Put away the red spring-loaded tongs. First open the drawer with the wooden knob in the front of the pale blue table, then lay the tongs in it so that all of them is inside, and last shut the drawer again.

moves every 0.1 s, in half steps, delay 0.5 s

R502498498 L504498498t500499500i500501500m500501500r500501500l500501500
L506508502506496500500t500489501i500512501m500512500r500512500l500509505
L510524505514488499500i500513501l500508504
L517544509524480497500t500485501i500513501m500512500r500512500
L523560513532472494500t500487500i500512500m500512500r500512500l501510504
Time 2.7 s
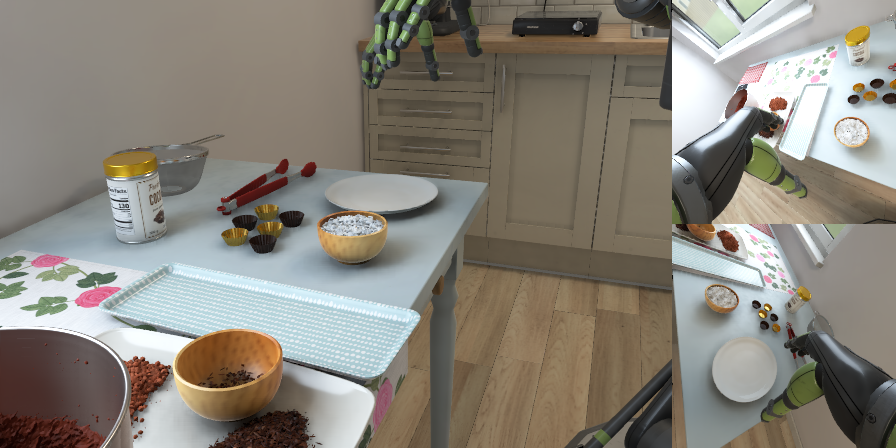C522 R527545523500600499407500463096t515488623i521606624m504606625r487607622l472604602e607469574 L525523435500600500593500537096t515512623i521394624m504394625r487393622l472396602e592494383

L525572515536468494500t500488500i500510500m500512500r500512500
R504496500 L527576516540466496500t500493500i500503500m500502500r500507500l500506501
L527576518540466496500t501478498i500510499m500506499r500504500l500505500e509570475
L529576518540464494500t500492500i500505500m500503500e513572477
L529578518540464494500t501481497i500512499m500508499e517578479
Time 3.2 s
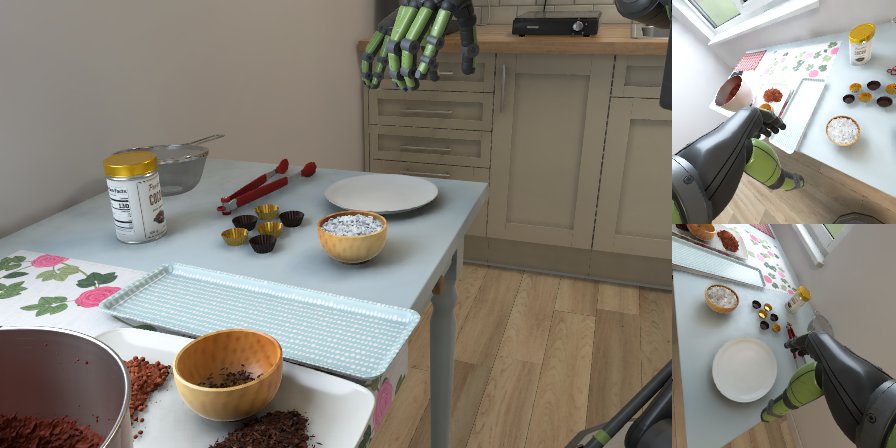C522 R526545523500600499407500463096t515488623i521606624m504606625r487607622l472604602e607469574 L528532438502599517586490549071t515496625i521411626m504409625r488408622l473408608e591503380

L529580518540466494500t499511500i500496500m500500501e521582483
L529580518540466494500m500499500e527584484
R502498498 L529578520540466494500t499514501e533586486
L529578520540466494500e539588490
L531580520540464496500e546588493
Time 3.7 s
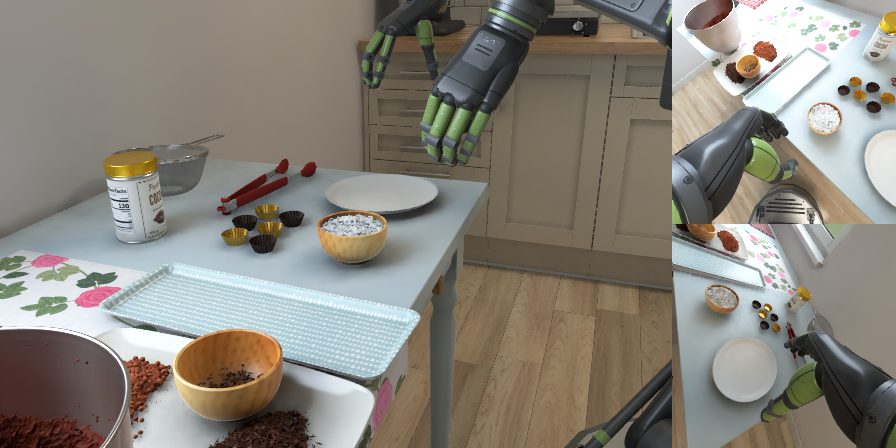C522 R527545523500600499407500463096t515488623i521606624m504606625r487607622l472604602e607469574 L534554444495585552565463566041t516477624i521423625m504419625r488417622l473416609e594523373

L531580520540464496500e552586497
L531580522540466494500e558586503
L529578522540466494500
L527578522540466494500e577594524
L523576521540466496500e591602543
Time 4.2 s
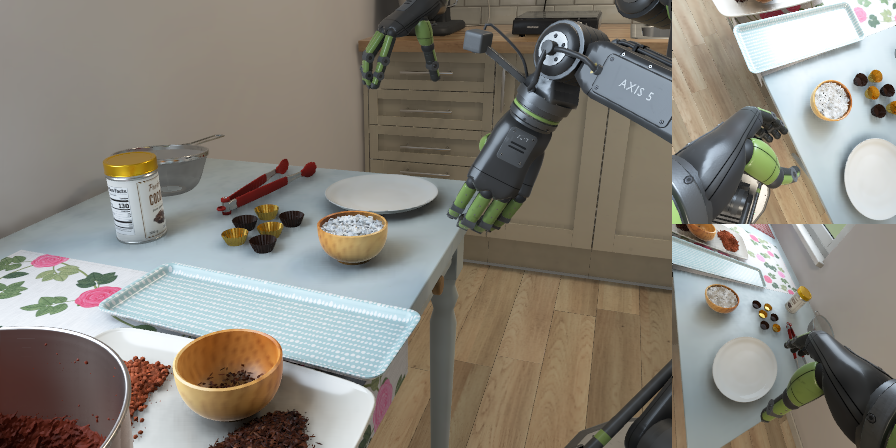C522 R527545523500600499407500463096t515488623i521606624m504606625r487607622l472604602e607469574 L540573450480564574542437565055t515488624i521418625m504418625r488417622l473416609e601543370

L519572521540464496500e600598560
L513568519540464494500e596582571
L505564520538466494500e584564573
L495556516538466494500e573548576
L487548513538466496500e559536577
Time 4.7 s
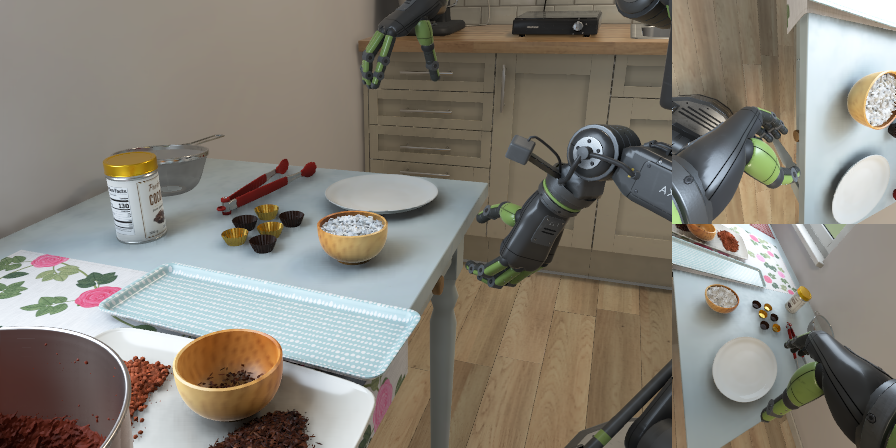C522 R527545523500600499407500463096t515488623i521606624m504606625r487607622l472604602e607469574 L547594457456535583519413546055t515488624i521418625m504418625r488417622l473416609e619567372

L487538511530472496500e544524574
L490526507522480497500e527514557
L494512504514488497500e512506531
L498504500e503502512
hold
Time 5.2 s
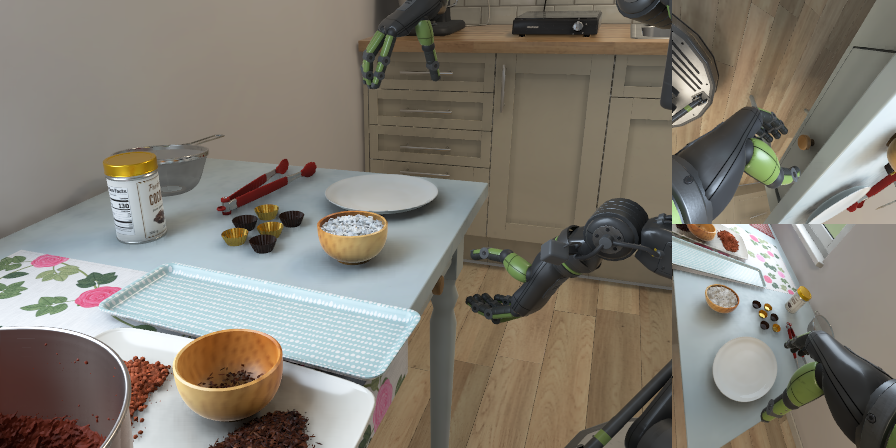C522 R527545523500600499407500463096t515488623i521606624m504606625r487607622l472604602e607469574 L546612462429506570502401511055t515488624i521418625m504418625r488417622l473416609e646589394

hold
hold
hold
hold
L500496498
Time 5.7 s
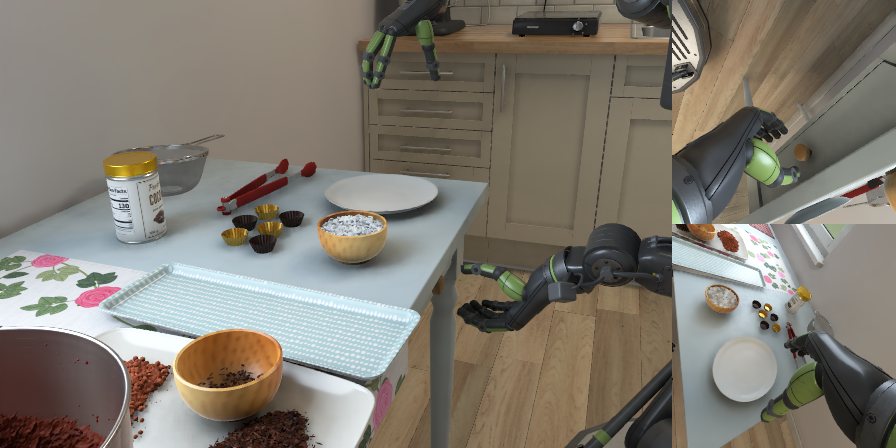C522 R527545523500600499407500463096t515488623i521606624m504606625r487607622l472604602e607469574 L544616463422500562500400500055t515488624i521418625m504418625r488417622l473416609e650591402

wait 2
L498500500t500497500i500501500m500501500r500501500l500501500
L489500511t500494500i500505500m500505500r500505500l500505500
L477500521t500494500
L471502526t500495500i500505500m500505500r500505500l500505500
L469502526500500502500t500496500i500505500m500505500r500505500l500504500e463490514
L471500520i500502500m500501500e458488498
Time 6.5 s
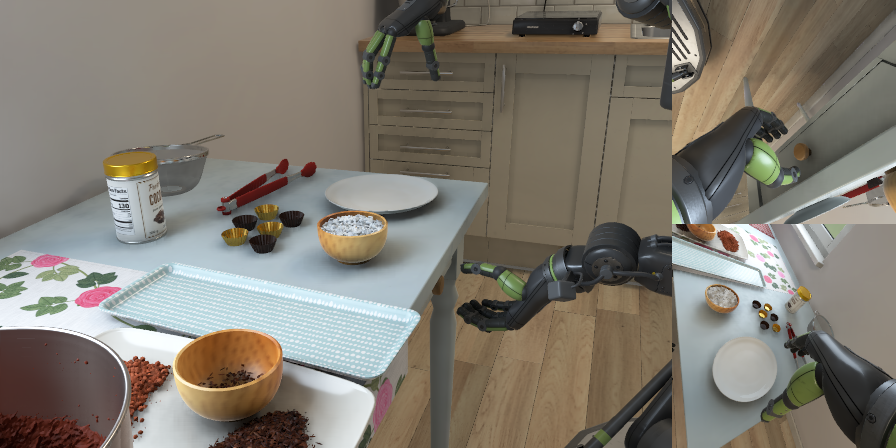C522 R527545523500600499407500463096t515488623i521606624m504606625r487607622l472604602e607469574 L544615463422500563500400500055t515488624i521418625m504418625r488417622l473416609e650591402

L475498513t501485497i500508499m500504499r500506500l500505500e457488492
L477498511t500497500i500504500m500504500e462488496
L479498509t500499500e468488500
L488500505t500497500i500501500m500500501r500503500l500503500e482492501
L496496500500500500500t502481495i500508498m500504499r500501500l500501500
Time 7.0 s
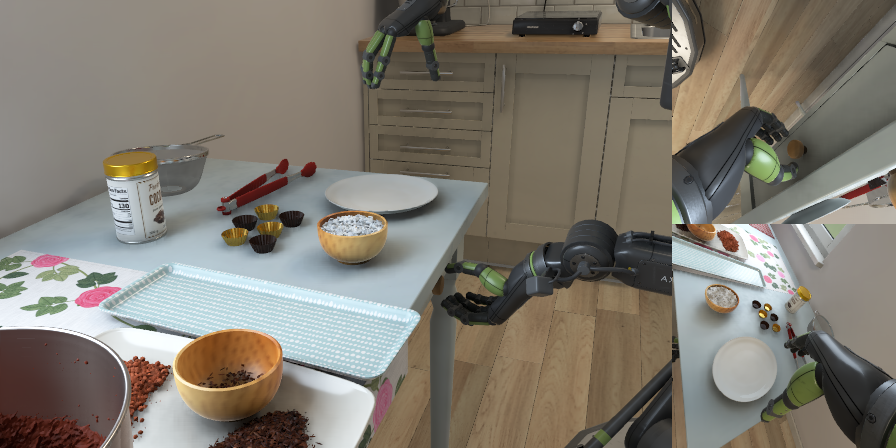C522 R527545524500600499407500463096t515488623i521606624m504606625r487607622l472604602e607469574 L537616469422500563500400500041t515481624i521425625m504425625r488424622l473423609e641589405

Lt503472491i500513497m500507498r500504500l500504500
Lt505463483i500520494m500511496
hold
Lt504467484i499516495m500507498r500504500l500504500
Li499517494
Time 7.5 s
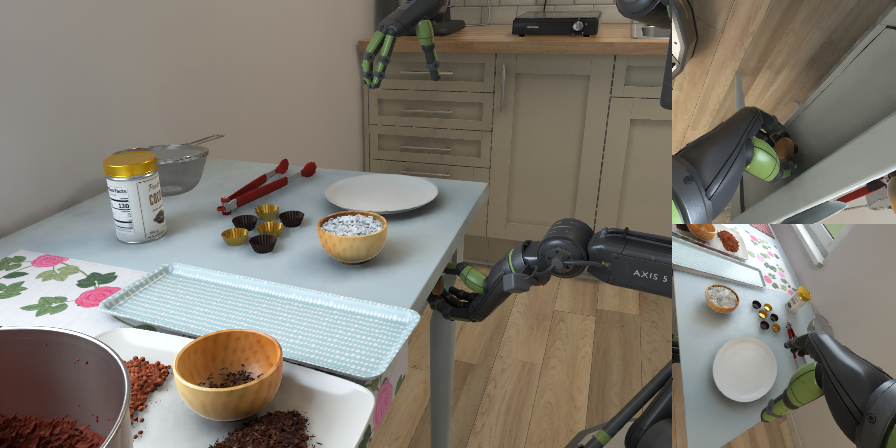C522 R527545523500600499407500463096t515488623i521606624m504606625r487607622l472604602e607469574 L532616472422500563500400500031t515475624i521431625m504429625r488429622l472427609e635587405

hold
hold
L506506496
L516506491
L535508482
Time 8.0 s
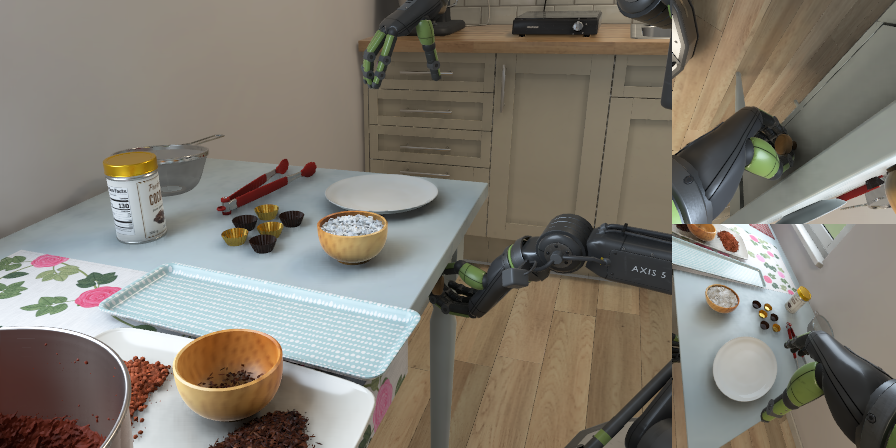C522 R527545523500600499407500463096t515488623i521606624m504606625r487607622l472604602e607469574 L532615472422501563500400500011t516465622i521438623m504440621r488434622l472432609e635587405

L559508473
L578508463
R506496498 L588508459
L590508459
L590508459
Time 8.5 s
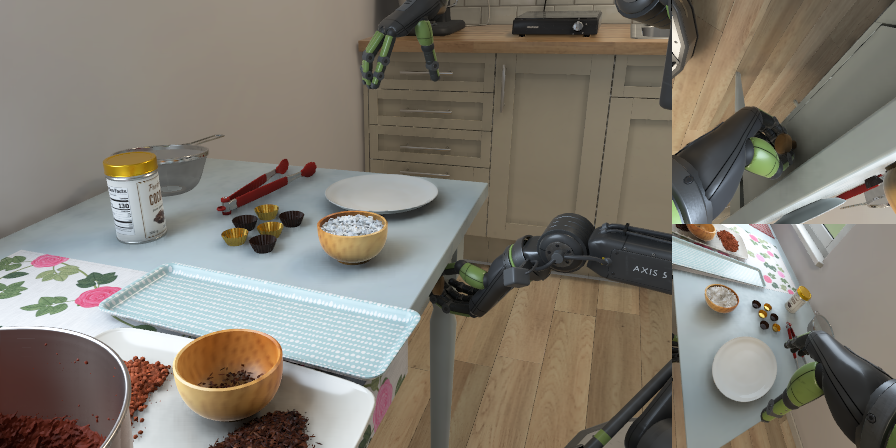C522 R526545524500600499407500463096t515488623i521606624m504606625r487607622l472604602e607469574 L534615472422500563500400500010t516464622i521437624m504441622r488436622l472434609e637588404

L590508459
L590508457
L590508457
L590508459
L580508461
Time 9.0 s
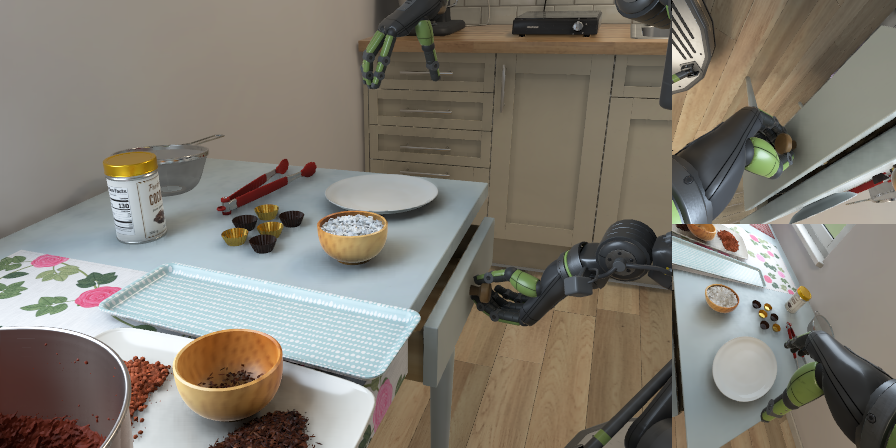C522 R527545524500600499407500463096t515488623i521606624m504606625r487607622l472604602e607469574 L551615464422500562500400500010t516464622i521436624m504440622r488436622l472434609e652591397

L564506468
L543506477
L523508487
hold
R502498496
